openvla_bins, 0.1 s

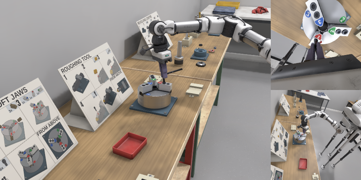R 136 -71 1350, 16 92 37, -38 -29 88, 8. Base. Camera 688, -1 -90 -43

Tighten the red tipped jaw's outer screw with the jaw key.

127 128 128 129 128 130 0 128 128 128
